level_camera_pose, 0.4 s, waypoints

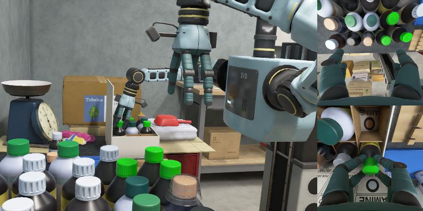R -152 340 1385, -27 96 -7, 25 0 -97, 12, tips 19 -14 130, 19 15 130, -19 14 130, -19 -13 130. L 64 89 652, 0 100 0, -21 0 98, 112, tips 19 66 131, 19 -66 131, -19 -66 131, -19 66 131. Base. Camera 1226, 1 18 98, 100 -6 0
R462585596473596493525500403012t500500500i500500500m500500500r500500500 L516522413500600500479500598112t500500500i500500500m500500500r500500500 B500500500

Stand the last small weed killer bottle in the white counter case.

R462589596473596493525500403000i500498499m500499500r500501500
